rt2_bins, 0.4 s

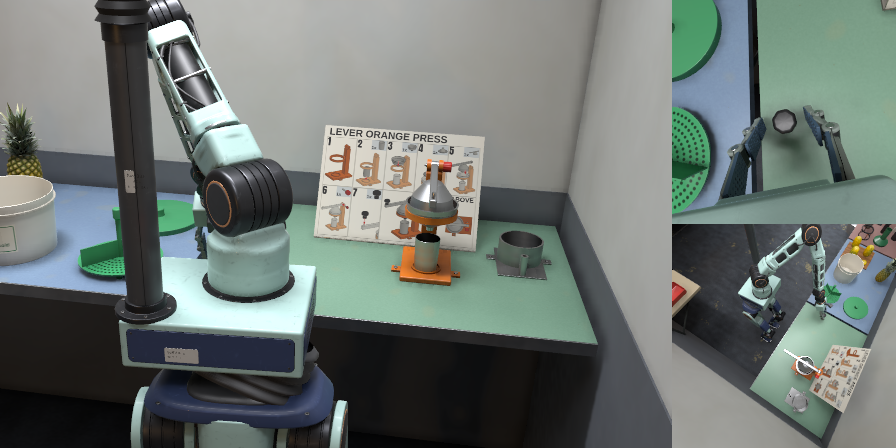R 535 159 33, 46 4 -89, 10 -100 0, 68. Base. Camera -994 -190 771, 92 5 -39, 7 -100 4

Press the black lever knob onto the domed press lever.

0 128 128 128 128 128 128 203 128 128 128
